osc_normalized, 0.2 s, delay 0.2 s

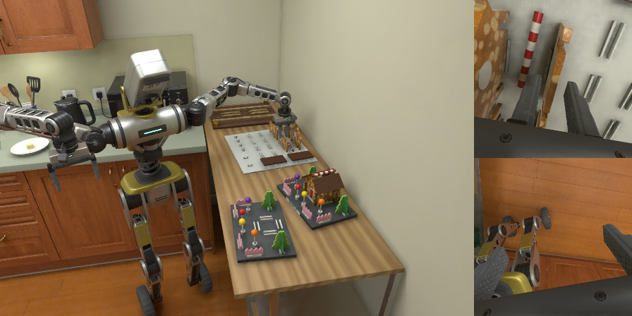R 288 -319 301, 0 0 -100, 0 -100 0, 110. L 67 713 82, 0 0 -100, -28 -96 0, 28. Base. Camera 1355 -323 914, -75 43 -51, 51 86 -3

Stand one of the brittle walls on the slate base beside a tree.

[0.000, 0.000, 0.000, 0.000, 0.000, 0.000, -1.00, -0.001, -0.001, -0.014, 0.000, 0.000, 0.000, 0.49, 0.000, 0.000, 0.000]
